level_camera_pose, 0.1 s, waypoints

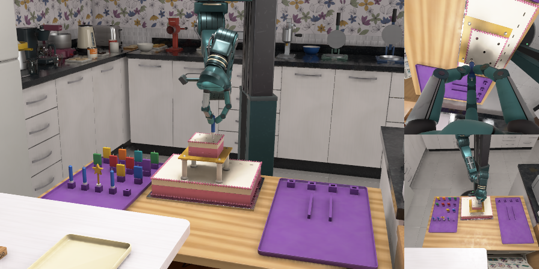R 37 390 1442, 0 100 0, 52 0 86, 7, tips 0 -11 151, 10 6 152, -10 6 151. Base. Camera 653, 0 29 96, 100 -1 0
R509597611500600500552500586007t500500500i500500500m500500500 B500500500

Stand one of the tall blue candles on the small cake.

R509598610500600500552500585000t500508496i489493493m511494494
